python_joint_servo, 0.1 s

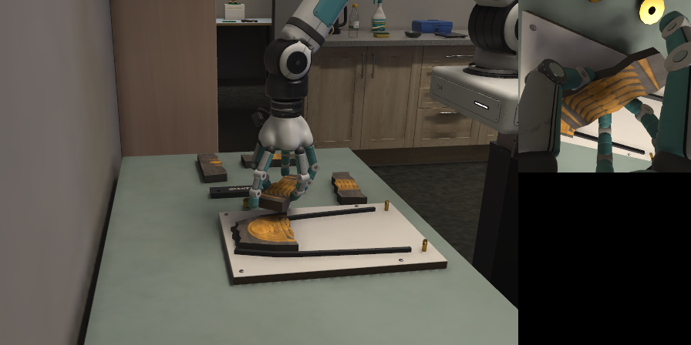R joints -15 38 105 0 36 -134, 564 136 928, 0 0 -100, -86 51 0, 48, tips 0 -32 146, 89 -29 145, 19 26 146, -18 26 147, -89 -29 145. Torso joints 762. Base. Camera 778 1144 1332, -15 -93 -34, -99 16 1
arm.servo_j([-0.263, 0.665, 1.840, -0.002, 0.637, -2.340])
arm.gripper.move(0.048)
arm.move_thumb(0.000, -0.032, 0.146)
arm.move_index(0.089, -0.029, 0.145)
arm.move_middle(0.019, 0.026, 0.146)
arm.move_ring(-0.018, 0.026, 0.147)
arm.move_little(-0.089, -0.029, 0.145)
torso.move(0.762)
base.move(0.000, 0.000, 0.000)

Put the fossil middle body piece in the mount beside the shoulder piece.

arm.servo_j([-0.379, 0.656, 1.867, -0.005, 0.618, -2.553])
arm.gripper.move(0.033)
arm.move_thumb(0.000, -0.014, 0.138)
arm.move_middle(0.012, 0.013, 0.140)
arm.move_ring(-0.011, 0.010, 0.140)
arm.move_little(-0.089, -0.030, 0.145)
